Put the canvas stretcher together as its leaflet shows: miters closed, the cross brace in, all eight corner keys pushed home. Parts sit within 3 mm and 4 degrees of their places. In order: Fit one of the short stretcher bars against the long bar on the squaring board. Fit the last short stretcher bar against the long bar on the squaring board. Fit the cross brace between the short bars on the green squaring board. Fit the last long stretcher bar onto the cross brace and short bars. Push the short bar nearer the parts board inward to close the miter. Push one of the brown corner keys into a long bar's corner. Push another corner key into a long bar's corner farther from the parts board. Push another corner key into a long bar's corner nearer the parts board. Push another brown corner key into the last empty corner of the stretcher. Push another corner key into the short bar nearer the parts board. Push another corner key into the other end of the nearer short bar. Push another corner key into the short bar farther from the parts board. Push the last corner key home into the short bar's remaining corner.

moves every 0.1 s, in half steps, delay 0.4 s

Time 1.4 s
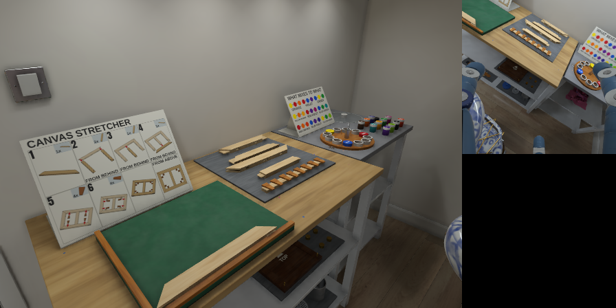C524 R683540420428553546560513579142t500418647i571541647m429541647e664477350

hold
B502500501
B508501503
B516501506
B525502509
B531503511
B537503513
B542503515
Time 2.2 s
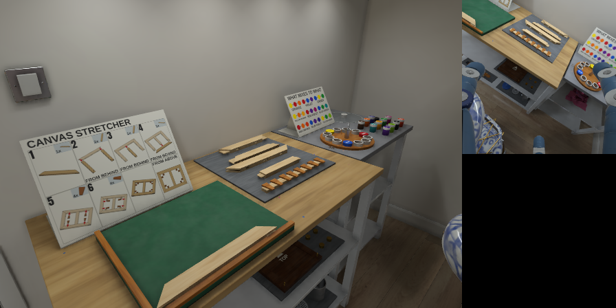C524 R681540422428553545559513579142t500418647i571541647m429541647e663477351

B546504517
B548504518
B549504518
B547504517
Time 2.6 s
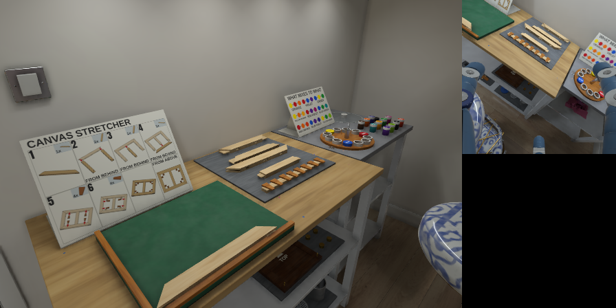C524 R669540434426553543557513581142t500418647i571541647m429541647e655477361

B545504516
B541504514
B536503513
B529502511
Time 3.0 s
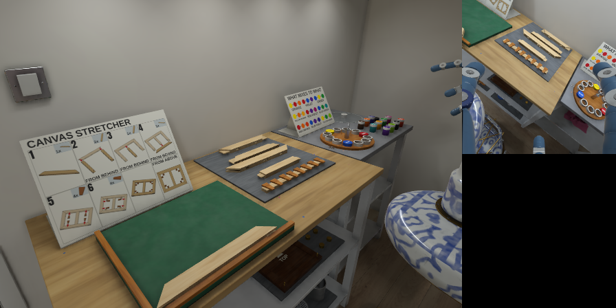C524 R652540450424553538552513584142t500418647i571541647m429541647e642477376

B522502508
B514501505
hold
hold
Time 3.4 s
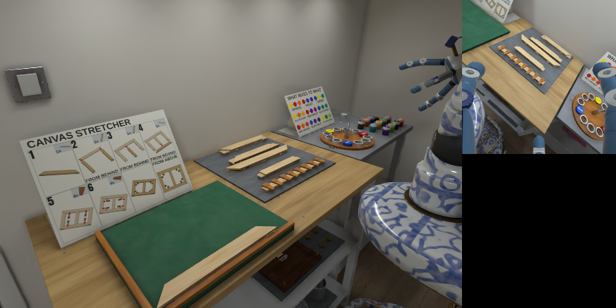C524 R637540462423553535548513586142t500418647i571541647m429541647e630477389

hold
hold
hold
hold
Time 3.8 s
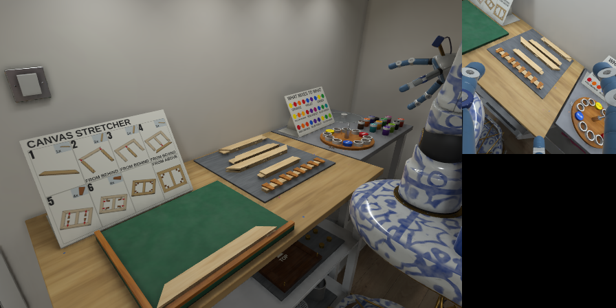C524 R633540466422553534547513587142t500418647i571541647m429541647e625477393

hold
hold
R502504506503492493500t500505500i495497500m505497500
R502510513505480487500t500511500i491495500m509495500
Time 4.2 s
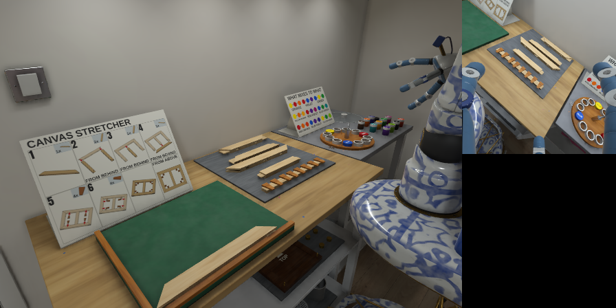C524 R633540466422553534547513587142t500418647i571541647m429541647e625477393

R501518526513460477500t500511500i490494500m510494500
R498524540519442468500t500509499i491495499m509495499
R494532555525426462500t500507500i491495500m509495500
R489536566529414461500t500505500i490495500m510495500
R482538570531410464500t500506500i490494500m510494500
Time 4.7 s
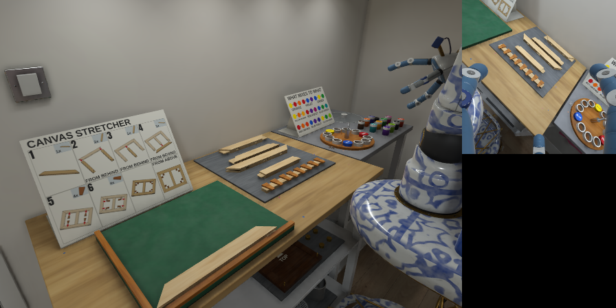C524 R634541467423556530542509590135t500424647i565538647m435538647e627477395

R473538574533408470500t500507500i490494500m510494500
R463536578534404475500t500508500i490494500m510494500
R452538583533402480500t500508500i490494500m510494500
R440538582532402486500t500508500i496498500m504498500
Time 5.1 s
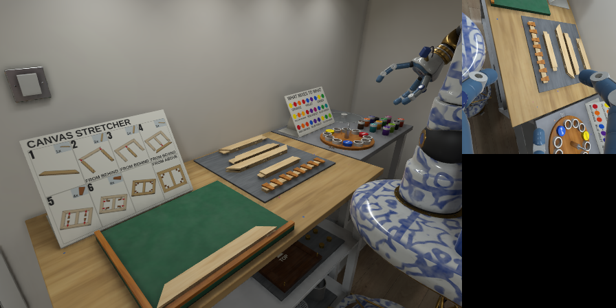C524 R633549477431573501488488598110t500435647i554531647m446531647e634477411

R430540582532402490500t500508500i496497500m504497500
R418540579532402493500t500509500i497498500m503498500
R411540575528406495500t500500499i499499500m501499500
R402540569528408498500t500503500i493496499m507496499
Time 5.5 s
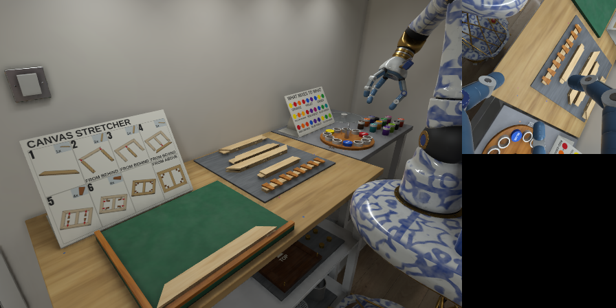C524 R626558493455586478423475559085t500444647i541524647m459524647e635480431

R396540561524410500500i499500500m501500500
R392538551521414503500t500505500
R389538546521416503500t500502500i499500500m501500500
R388538537521420505500t500503500i501501500m499500500
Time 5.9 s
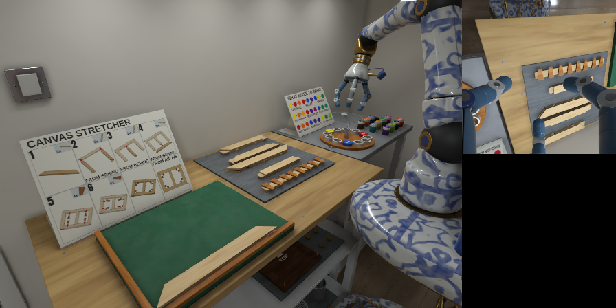C524 R610567511479594472404474486074t500453647i538522647m462522647e629488449

R384538528519424507500m499500500
R382534522518426505500
R380532516516426506500i501500500
R380536509514428507500
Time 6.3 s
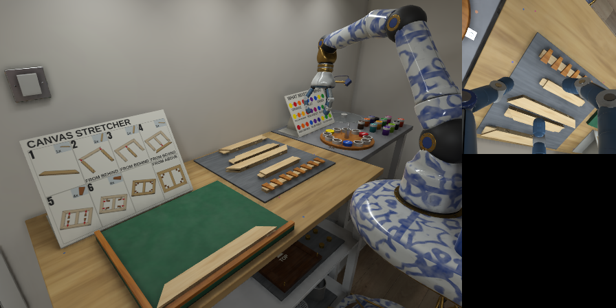C524 R588576523495597477436480426069t500456646i536521647m464521647e619498462

R383540502516430506500
R384542496516432506500
R385542491514434507500
R400540488513442508500
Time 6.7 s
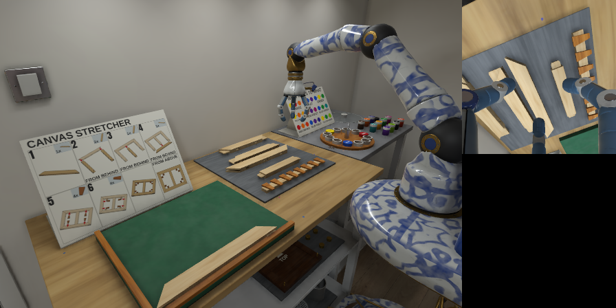C524 R562584529501599487488487402068t500458647i536521647m464521647e606509469

R415534485512450507500
R442522489508466504500
R463512491505480504500
R483504497504490502500
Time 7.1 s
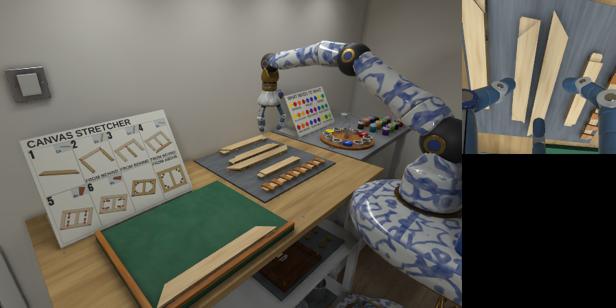C524 R537594529501600497540497408068t500458647i537521647m463521647e592522471

hold
hold
hold
R507514503500502500500
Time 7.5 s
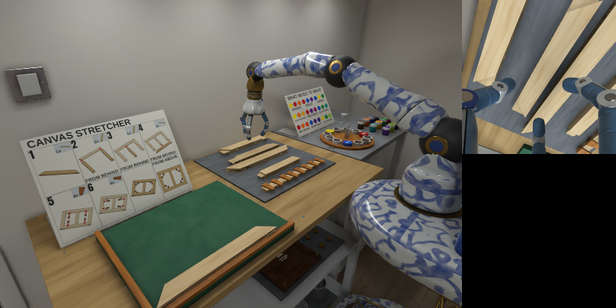C524 R523599526498600502564503423068t500458647i537521647m463521647e584528470

R515534504
R526556509500502500500
R532570512
R527562508500502500500
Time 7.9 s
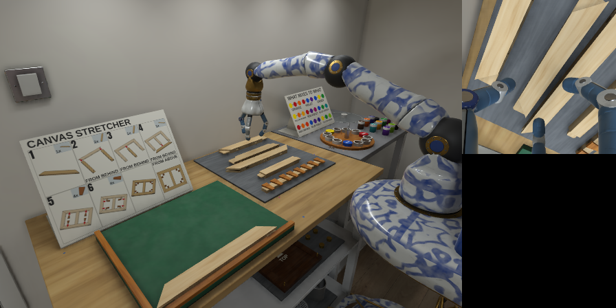C524 R522600526498600503565504424068t500458647i537521647m463521647e584528469

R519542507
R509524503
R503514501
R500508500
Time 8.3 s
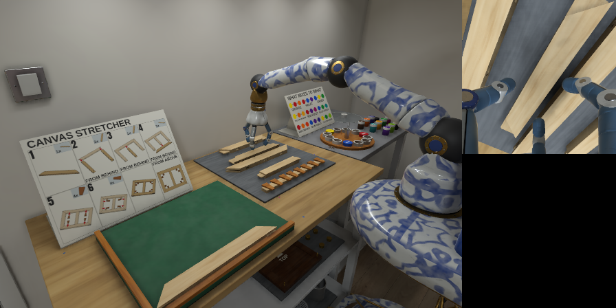C524 R528613528498600503564503423068t500458647i537521647m463521647e587529472

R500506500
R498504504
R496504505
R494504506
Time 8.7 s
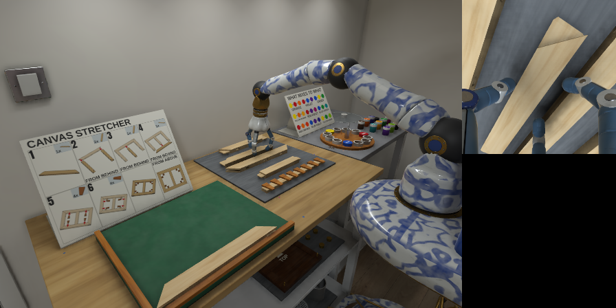C524 R530618528498600503564503423068t500458647i537521647m463521647e588530473

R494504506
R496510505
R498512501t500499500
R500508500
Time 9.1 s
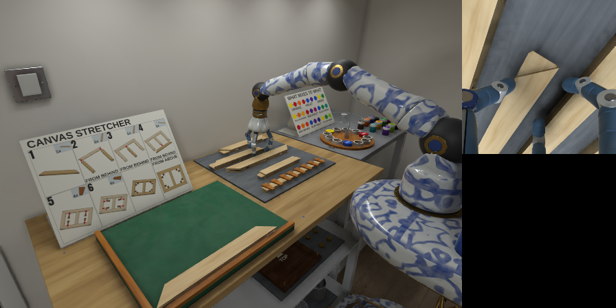C524 R529619529498600503564503423068t500458646i537521647m463521647e587532474

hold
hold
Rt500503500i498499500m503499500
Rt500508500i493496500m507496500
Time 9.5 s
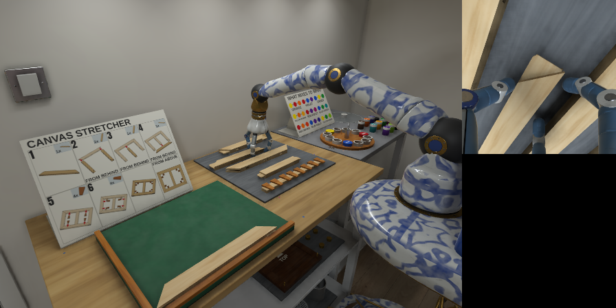C524 R529621530498600503564503423069t500457647i537521647m463521647e586534474

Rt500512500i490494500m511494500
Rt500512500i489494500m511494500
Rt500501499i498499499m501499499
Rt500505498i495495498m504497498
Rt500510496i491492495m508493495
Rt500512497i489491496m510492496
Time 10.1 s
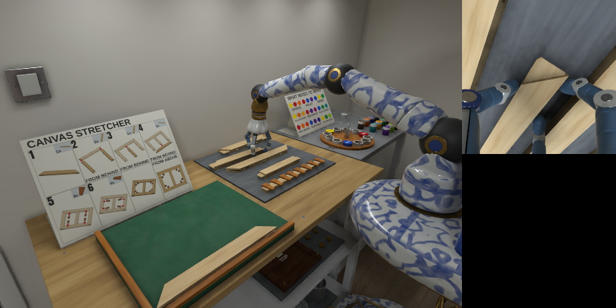C524 R529621530498600503564503423056t500464647i531518647m469518647e586535474

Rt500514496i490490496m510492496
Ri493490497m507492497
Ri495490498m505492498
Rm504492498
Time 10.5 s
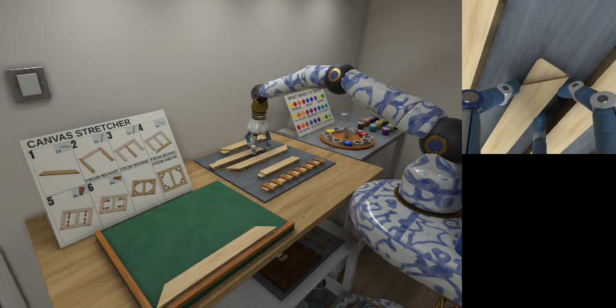C524 R529621530498600503564503423047t500465646i526517645m475516645e586535474

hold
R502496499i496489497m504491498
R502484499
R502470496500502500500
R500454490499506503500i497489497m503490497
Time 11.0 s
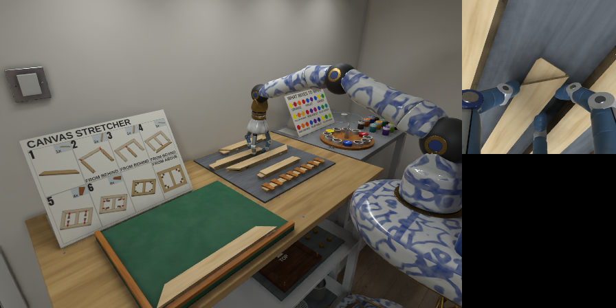C524 R529621530498600503564503423044t500465646i523516645m478515645e586535474

R498442482501516504500
R493442461501544509500
R487448441503568515500i498490498m502490498
R483450429501584519500
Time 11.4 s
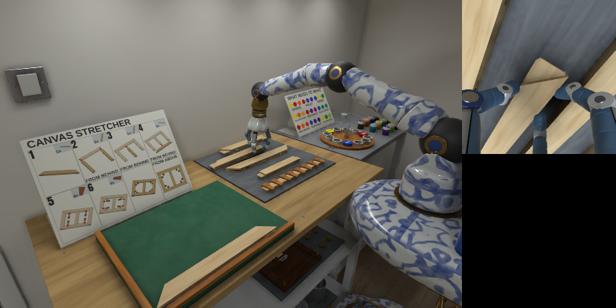C524 R529618530498600503563503422044t500465647i523516645m478515645e587532474

R482452427497590521500
R482460427493592522500m501490498
R483468429490594521500
R483476432485598520500
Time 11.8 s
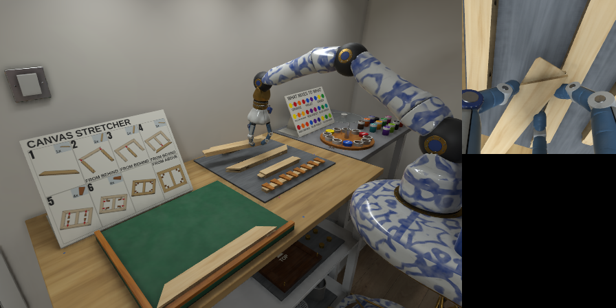C524 R527606522492599507536510407045t500464647i524515645m477514645e591517467

R481482433482598520500
R481488436479596519500
R483492436478596517500
R484496441477596516500
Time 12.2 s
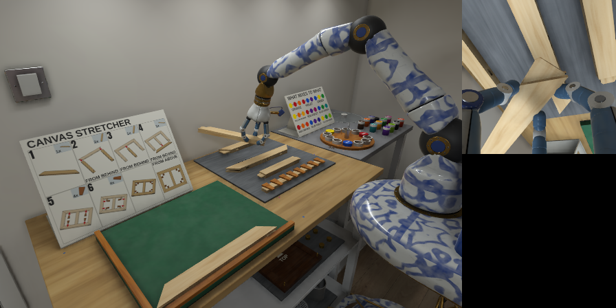C524 R523597507484598514466508406045t500464647i524515645m477514646e592501453

R483498439474598515500
R483500439474598515500
R484500441474598515500
R484500441474596515500
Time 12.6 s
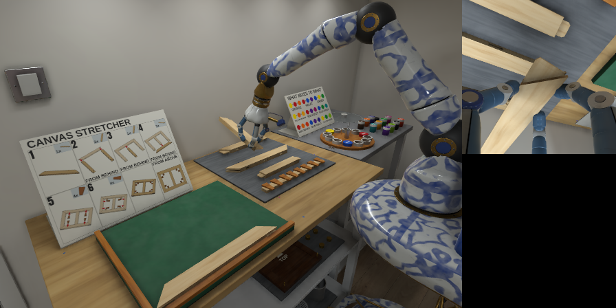C524 R519594493481597515412490454045t500464647i524515645m477514646e589495441

R485500438475596512500
R485502438473596511500
R483504436474598508500
R481506436475596505500i499490498
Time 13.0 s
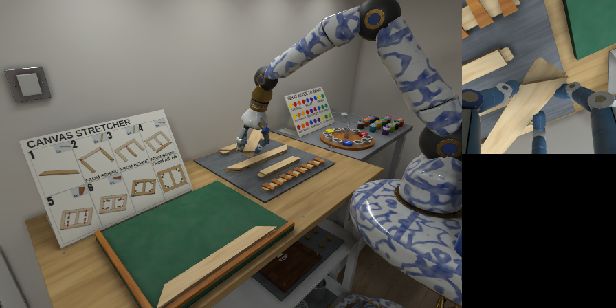C524 R515594479480597512407477530045t500464647i524515645m477514646e586493431

R481510433473594504500
R481514433474592501500
R480518431475588495500
R479522430476586490500
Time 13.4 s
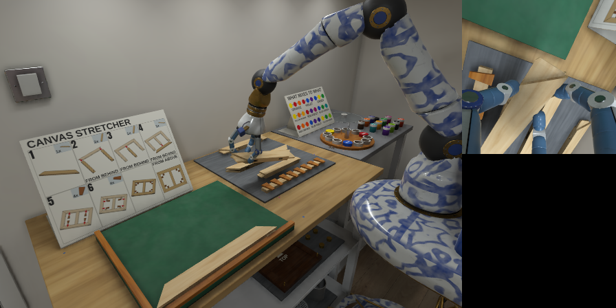C524 R511595466480597510455482587045t500464647i524515645m477514646e583492421

R479530430478584486500
R481538436483574485500
R483546446485562486500
R490544468492538491500
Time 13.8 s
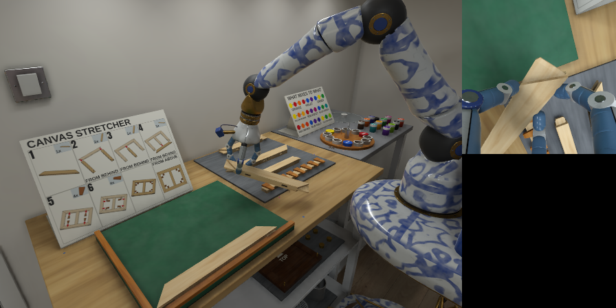C524 R507598451485599505522498598045t500464647i524515645m477514646e578494412

R498536489498514497500
R501518497
R500504500498500501500
hold
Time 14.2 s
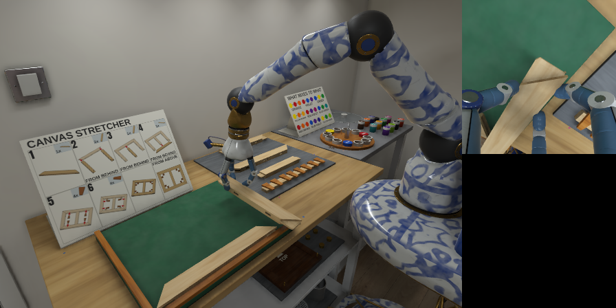C524 R503606437496600499571504570045t500464647i524515645m477514646e568503405

hold
R500500500
R500500500500502500500
R494496506500500500500
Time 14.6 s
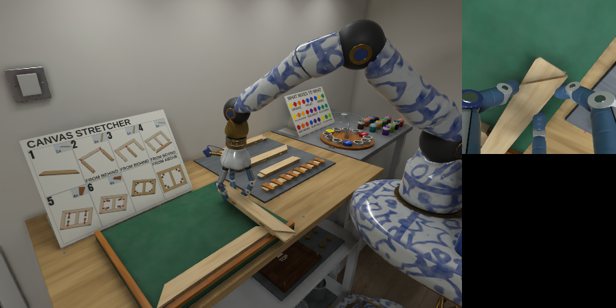C524 R502611435498600498576503565045t500464647i524515645m477514646e566505404

R481492518500496500500
R466492532500496500500
R454496546
R449496554
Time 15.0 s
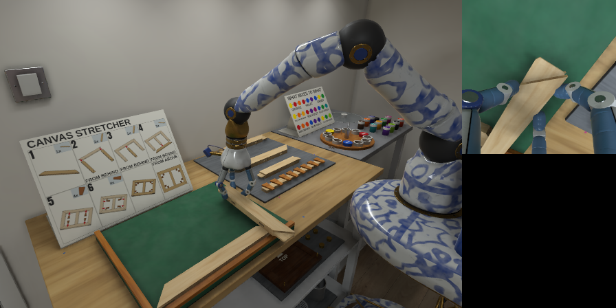C524 R502611435497600498576504565045t500464647i524515645m477514646e566505404

R451500552
R459504542
R470510530
R481518518
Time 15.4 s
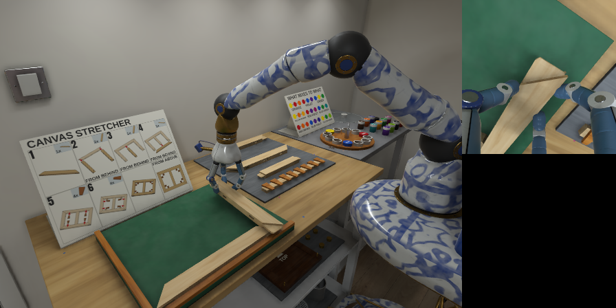C524 R494609443498600498575503566045t500464647i524515645m477514646e562510408

R490524510
R495528503
R498530501
R501526502
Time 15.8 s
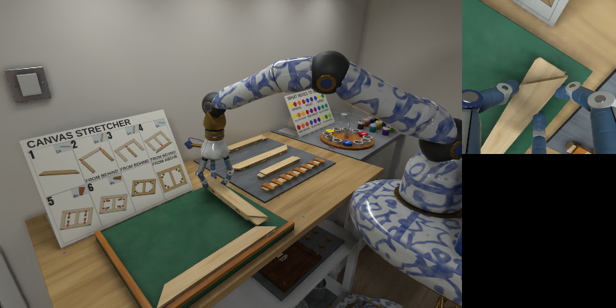C524 R486611451498600498575503566045t500464647i524515645m477514646e556521416

R503518501
R500510500
R500510500
R500512500t500508498i499496499m501496499
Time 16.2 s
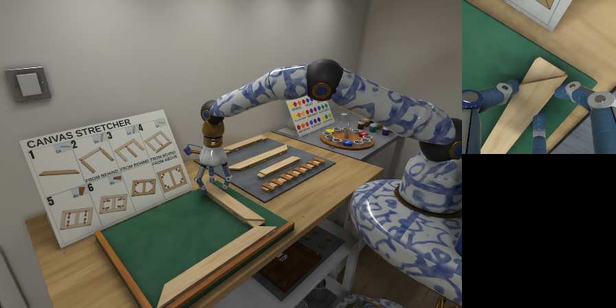C524 R485618452498600498575503566045t500464647i524515645m477514645e554525417

Rt500501500i500500501m500500501
Rt500499500i501501500m499500500
Rt500499500i502500500m498500500
Rt500498500i503501500m497501500
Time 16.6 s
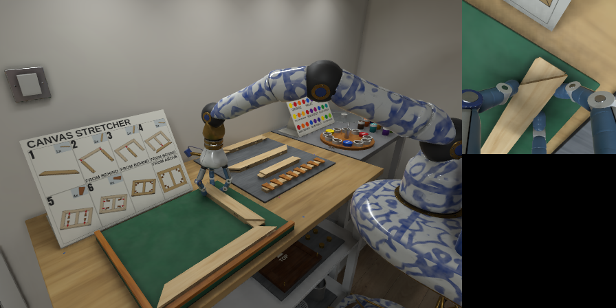C524 R485619452497600497575504566045t500463647i524515645m477513645e553526418

Rt500498500i504501501m496501501
Rt500493500i513506502m486507502
Ri516507502m483508502
Rt500497500i517507502m481509502
Rt500502499i514506501m484508501
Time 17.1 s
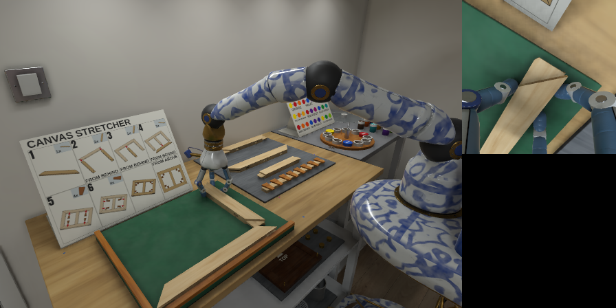C524 R485620452497600498575504566047t500461647i524516645m477514644e553526417

R505504497500502500500t500503500i511505501m487507502
R510502486500504500500t500502500m490505502
R523500470498506501500i504503501
R538502453i497499500
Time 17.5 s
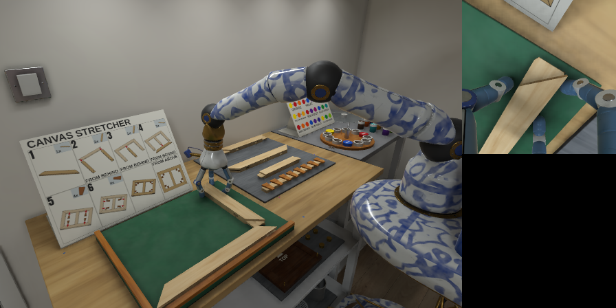C524 R485619452497600498575503566067t500455647i535520646m467519645e553526417

R547502441500500500500i493497500m495501501e522452451
R549504438i493497500m496500501
R543504446i495498500m497499501
R533506463m498499501
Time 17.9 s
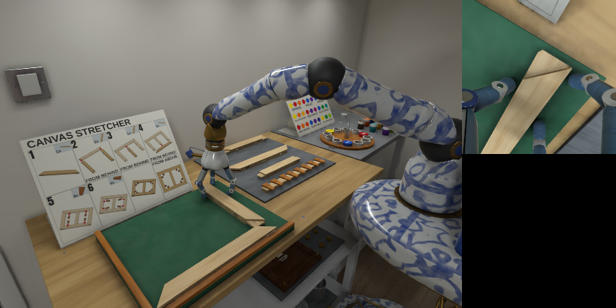C524 R487619449497600498577504564078t500457647i545525647m459524646e555523415

R519508478m498499501
R509508489m497499501
R504508495t500506500i495497500m501497501
Rt500511500i490494500m506494501
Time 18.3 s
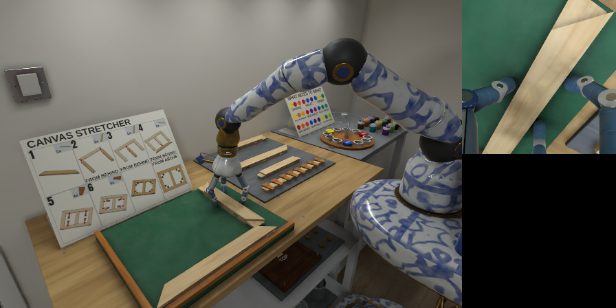C524 R497619437497600498576504564073t500457647i538522647m460524647e560513406

Rt500512500i489494500m509492500
Rt500498500i489494500m509492500
Ri501500500m510492500
Rt500506498i496497498m501498499
